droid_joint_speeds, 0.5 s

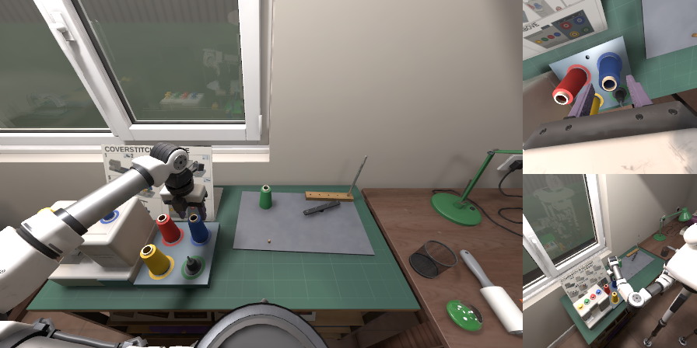R joints -90 98 87 118 82 89 157, 608 215 167, 0 0 -100, -10 -99 0, 58. Torso joints 620. Base. Head 0 42. Camera 253 0 659, 74 0 -67, 0 -100 0

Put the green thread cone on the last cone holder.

[0.39, 0.13, -0.12, -0.14, -0.17, 0.07, -0.27, 0.42, 0.000, 0.000, 0.000, 0.000, 0.00, 0.00]
